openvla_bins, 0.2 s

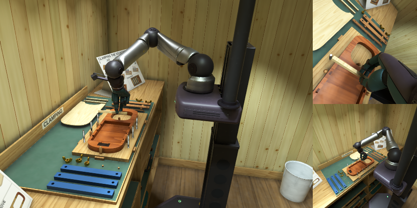R -190 35 1186, -4 99 16, 15 -16 98, 5, tips 15 36 123, 24 56 125, 6 56 125, -10 42 56, -22 42 51. Base. Camera 647, 5 -91 -41

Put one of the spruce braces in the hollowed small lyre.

132 147 122 126 128 128 0 128 128 128 128 128 128 128 128 128 128 128 128 128 128 128 128 128 128
